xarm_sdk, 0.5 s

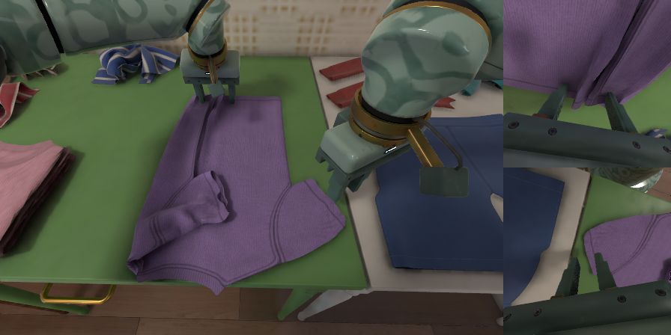R 434 -136 863, 0 -1 -100, -47 88 -1, 25. L 716 83 818, 31 2 -95, 0 100 3, 60. Base. Head 0 52. Camera 244 0 1153, 61 0 -79, 0 -100 0
right.set_servo_cartesian([433.5, -136.4, 862.5, -179.7, -0.1, -151.7])
right.set_gripper_position(194)
left.set_servo_cartesian([716.1, 82.7, 817.9, 178.5, 18.1, 179.6])
left.set_gripper_position(461)
base.move(0.0, 0.0, 0.0)
head.move(0.1, 52.1)

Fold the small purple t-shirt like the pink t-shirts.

right.set_servo_cartesian([433.7, -136.4, 862.5, -179.7, -0.1, -151.7])
left.set_servo_cartesian([716.5, 88.6, 817.2, 178.5, 18.0, 179.6])
left.set_gripper_position(612)
